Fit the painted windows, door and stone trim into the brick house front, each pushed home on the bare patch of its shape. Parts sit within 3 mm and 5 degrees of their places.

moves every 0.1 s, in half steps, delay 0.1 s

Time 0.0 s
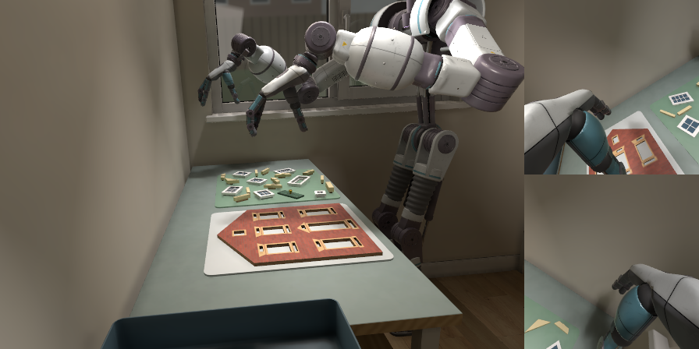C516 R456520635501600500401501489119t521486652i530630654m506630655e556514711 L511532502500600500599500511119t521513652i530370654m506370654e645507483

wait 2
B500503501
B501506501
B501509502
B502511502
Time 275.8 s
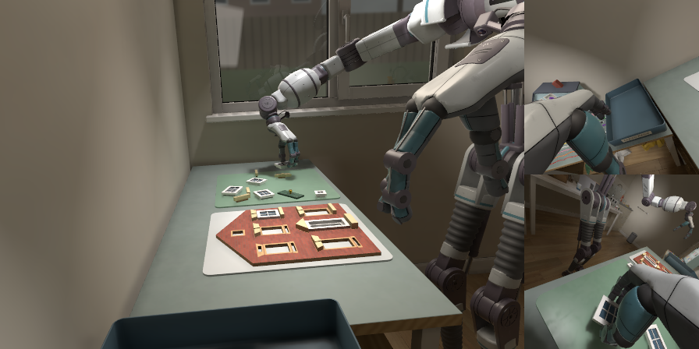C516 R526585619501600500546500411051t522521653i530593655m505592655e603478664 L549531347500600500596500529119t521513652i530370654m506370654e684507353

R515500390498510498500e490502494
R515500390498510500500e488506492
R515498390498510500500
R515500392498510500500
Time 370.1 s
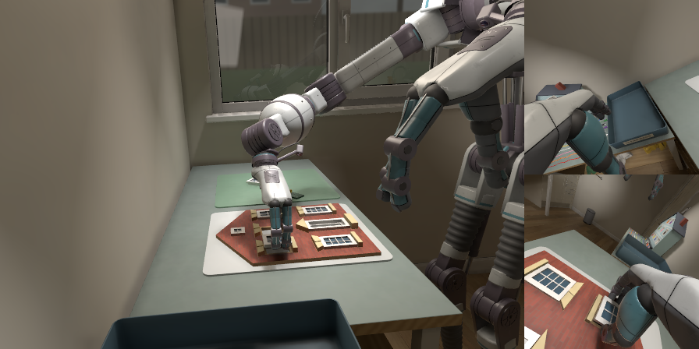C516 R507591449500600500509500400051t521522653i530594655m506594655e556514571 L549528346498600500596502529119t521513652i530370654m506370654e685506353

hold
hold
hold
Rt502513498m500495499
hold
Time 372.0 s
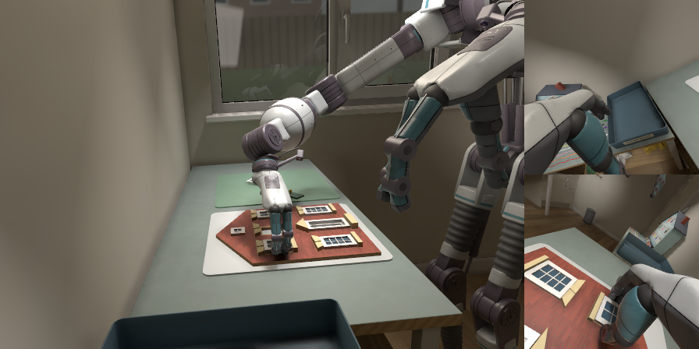C516 R507594449500600500509500400051t522522653i530594655m506594655e557516570 L549528346498600500596502529119t521513652i530370654m506370654e685506353

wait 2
Rt501509499i500494499m500497499
R500500500t500503500i500498500m500499500
Rt500499500i500501500m500501500
hold
Rt500499500i500501500m500501500
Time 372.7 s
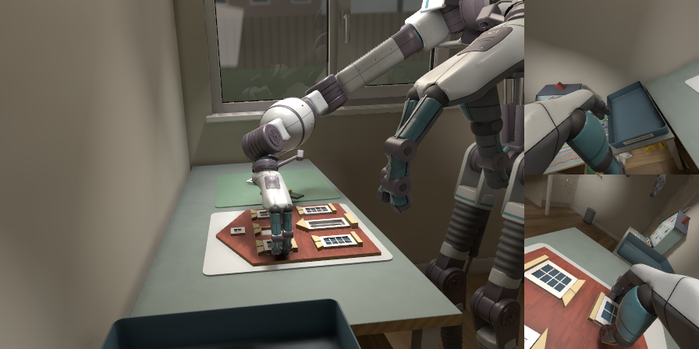C516 R507594449500600500509500400054t522521653i530595655m506595655e557516570 L549528346498600500596502529119t521513652i530370654m506370654e685506353

Rt500499500i500501500m500501500
R500492500t500497500i500504500m500503500
R500484500t500501500i500498500m500498500
R498482500t500501500i500495500m500494500
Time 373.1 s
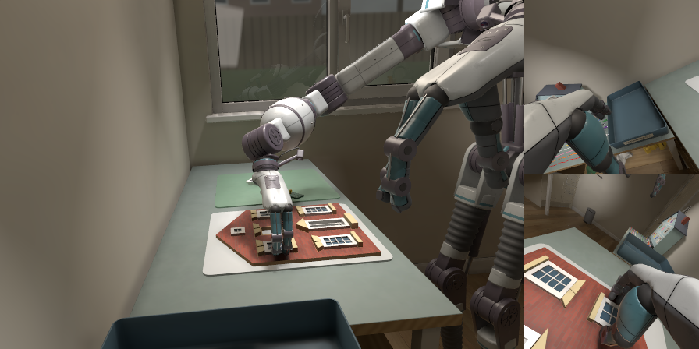C516 R507593449500600500509500400058t522519653i530597655m506597655e557516570 L549528346498600500596502529119t521513652i530370654m506370654e685506353

R500490500t500501500i500492500m500494500
Rm500494500
Ri500498500m500499500
Rt500506499i499497499m500498499
R500502500t500501500i500498500m500498500
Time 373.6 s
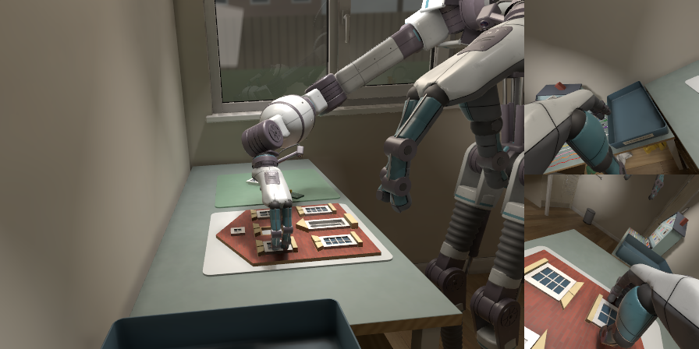C516 R507591449500600500509500400049t522520653i530590655m506589655e556515571 L549528346498600500596502529119t521513652i530370654m506370654e685506353

R500506500t500504500i500497500m500497500
R500510500t500504500
Rt500505500i500499500
R500502500t500505500
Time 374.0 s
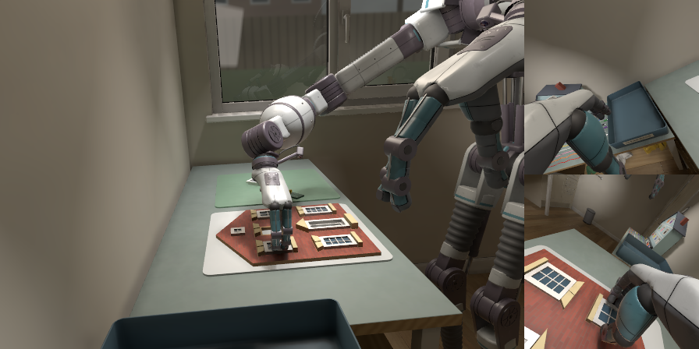C516 R507592449500600500509500400042t522524653i530587655m506587655e557515570 L549528346498600500596502529119t521513652i530370654m506370654e685506353

R500490502t500503500i500498500m500499500
R500478502t500507499i500495499m500497499
R498480500t499501500i500501500m499500500
R500492498i500502500m500501500
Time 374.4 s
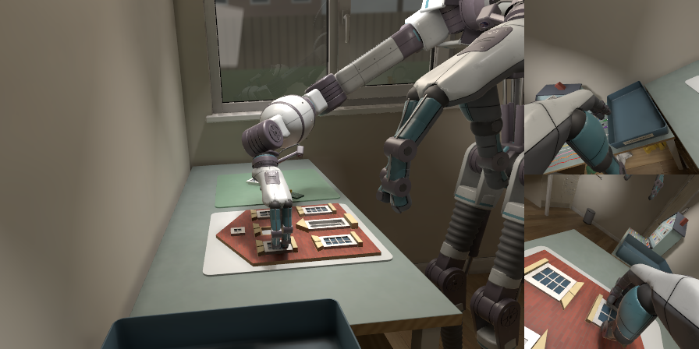C516 R507590449500600500509500400035t522530653i530585654m506586654e556515571 L549528346498600500596502529119t521513652i530370654m506370654e685506353

hold
hold
R498490511500502502500
R497486525500504500500t500498500i500502500m500502500
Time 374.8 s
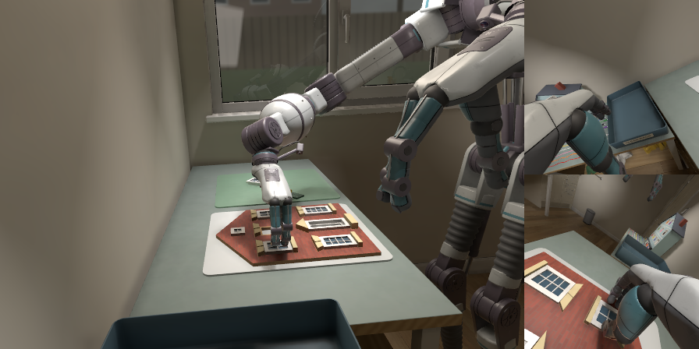C516 R507589449500600500509500400036t521530653i530586654m506586654e556514571 L549528346498600500596502529119t521513652i530370654m506370654e685506353

R495488550500506500500t500494500i500506500m500506500e499488551
R494496573500510500500t500491500i500509500m500509500e505488571
R491500596500512500500t500489500i500510500m500511500e512490590
R487498607500514498500t500490500i500509500m500509500
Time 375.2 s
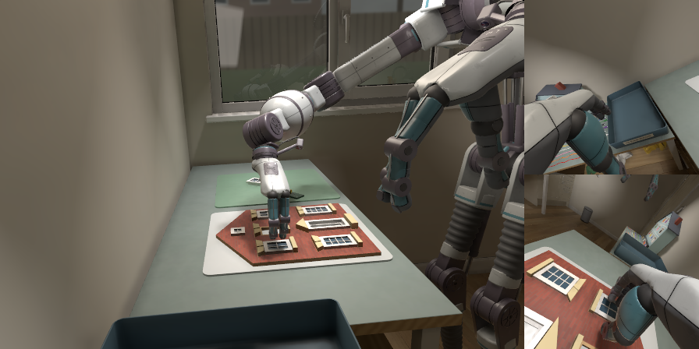C516 R506588458499600500505500400047t521525653i530592654m506592654e556512581 L549528346498600500596502529119t521513652i530370654m506370654e685506353

R488502613500514498500
R488500611500514498500
R488500611500514500500
R488500613502514500500e528478588
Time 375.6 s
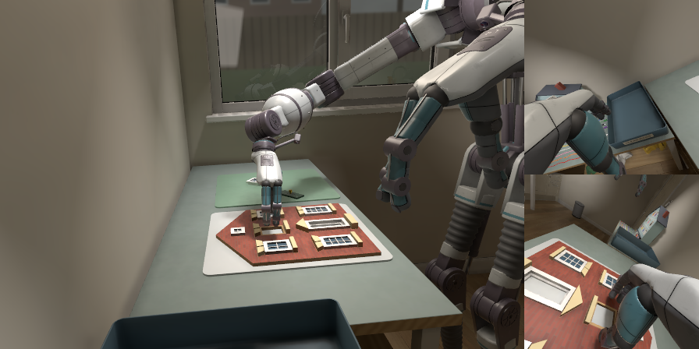C516 R503587480499600500495500400065t521515653i530600654m506601654e561511600 L549528347497600500596502529119t521513652i530370654m506370654e685506353

R488500613502514500500e529474586
R488500611500514498500e532476581
R490502611500514498500e536480578
R488500613500514498500e537476574
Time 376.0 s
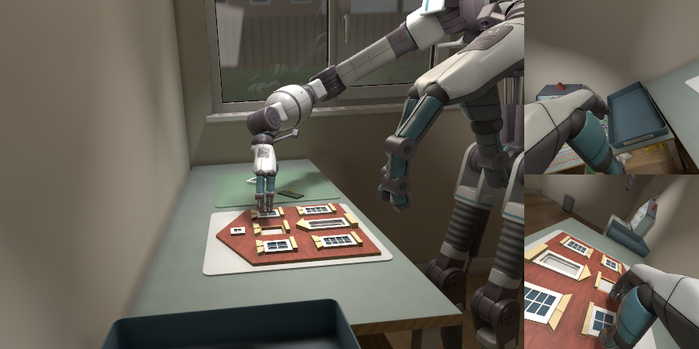C516 R501587503499600500485500401065t521515653i530601654m506601654e568506618 L549528346497600500596502529119t521513652i530370654m506370654e685506353

R486498614500514500500e538474571
R486498612500516500500e538472567
R490504611502516498500
R488502611502514500500
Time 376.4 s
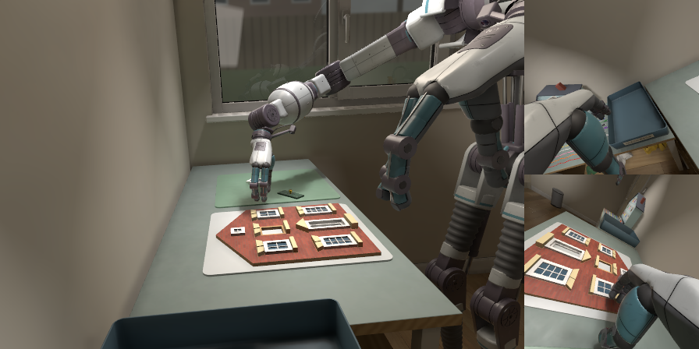C516 R499587526500600500474500403065t521515653i530601654m506601654e576501633 L549528346497600500596503529119t521513652i530370654m506370654e685506353

R486496612500514500500
R490502613500514500500
R488502613500514500500
R488500613500514500500e534468544
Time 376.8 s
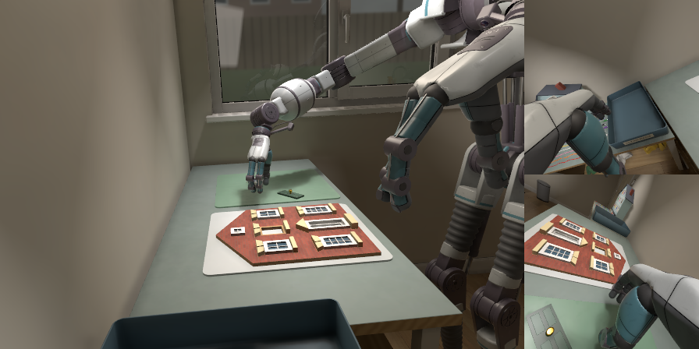C516 R497587549500600500464500407065t521515653i530601654m506601654e584496644 L549528346498600500596502529119t521513652i530370654m506370654e685506353

R486500612500514500500e531466540
R486498612502514500500
R488502611502516498500
R487500609500516500500
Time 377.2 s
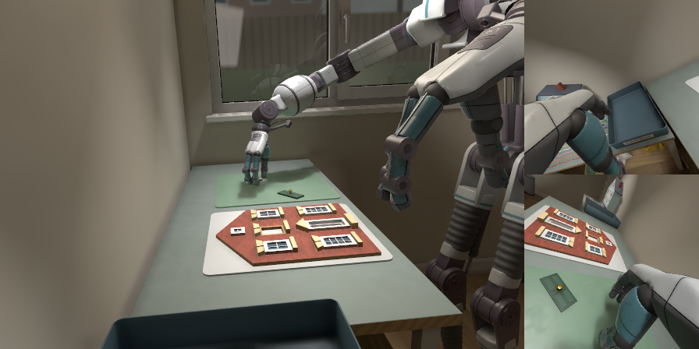C516 R494587572500600500455500410065t521515653i530601654m506601654e591490653 L549528346498600500596502529119t521513652i530370654m506370654e685506353

R489502597500512500500
R493506579500510500500
R495512550
R498512527502504500500
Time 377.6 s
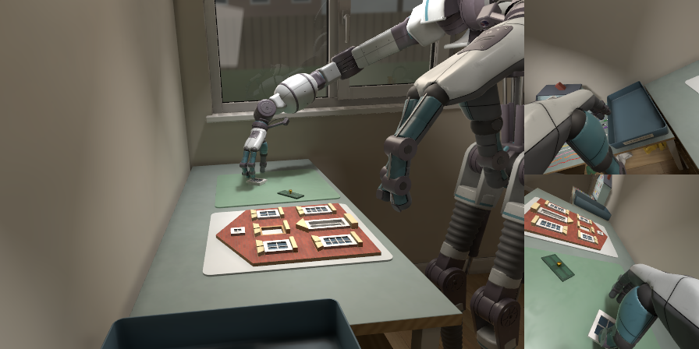C516 R492588592501600499447500415065t521515653i530601654m506601654e596486658 L549528347497600500596502529119t521513652i530370654m506370654e685506353

R498510509
hold
hold
hold
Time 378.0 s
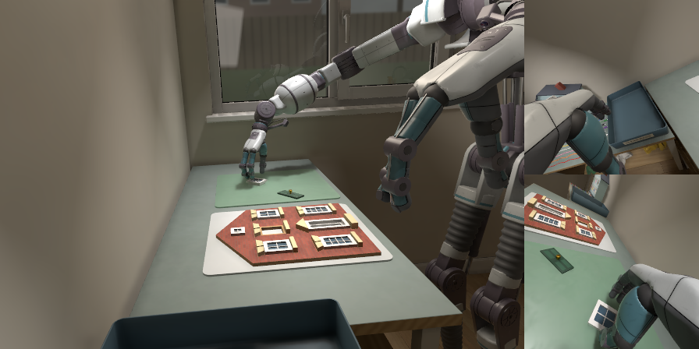C516 R492590596501600500446500416065t521515653i530601654m506601654e597487658 L549528346498600500596502529119t521513652i530370654m506370654e685506353

hold
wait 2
R500508500
R502516500498500500500
R502524500
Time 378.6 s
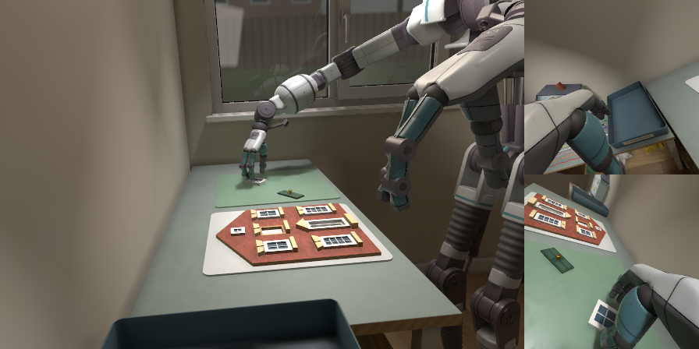C516 R492590596501600500446500416065t521515653i530601654m506601654e597487658 L549528346498600500596502529119t521513652i530370654m506370654e685506353

R500526502t500504500i500498500m500498500
R498522500t500507500i500495500m500495500
R500516498
R500510498t500505500i500495500m500495500
